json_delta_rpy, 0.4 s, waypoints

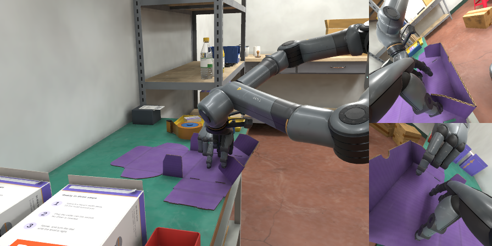R 594 22 776, 0 -1 -100, 24 97 -1, 61, tips 19 -5 124, 29 102 124, 6 44 74, -13 41 66. L 534 118 824, 1 -11 -99, -7 99 -11, 47, tips 17 -3 123, 27 -89 124, 6 -44 75, -13 -40 67. Base. Camera 365 1070 1199, 29 -92 -27, -96 -29 -3

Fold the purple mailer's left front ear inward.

{"right": {"position": {"x": 2.7, "y": -4.9, "z": -13.1}, "rotation": {"roll": -1.0, "pitch": 0.0, "yaw": -0.3}, "grip": 0.63, "thumb": {"thumb_x": -2.2, "thumb_y": -1.0, "thumb_z": -0.3}, "index": {"index_x": -0.2, "index_y": -4.0, "index_z": 1.0}, "middle": {"middle_x": 0.0, "middle_y": 0.0, "middle_z": -0.8}, "ring": {"ring_x": 0.0, "ring_y": 0.0, "ring_z": 0.1}}, "left": {"position": {"x": -35.6, "y": -20.6, "z": -9.9}, "rotation": {"roll": 1.8, "pitch": 0.5, "yaw": -1.1}, "grip": 0.47, "thumb": {"thumb_x": 1.0, "thumb_y": -1.5, "thumb_z": 0.0}, "index": {"index_x": -0.2, "index_y": 0.2, "index_z": -0.4}, "middle": {"middle_x": 0.0, "middle_y": 0.0, "middle_z": 0.4}, "ring": {"ring_x": 0.0, "ring_y": 0.8, "ring_z": -0.5}}, "base": {"forward": 0.1, "left": 0.0, "turn_left": 0.0}}
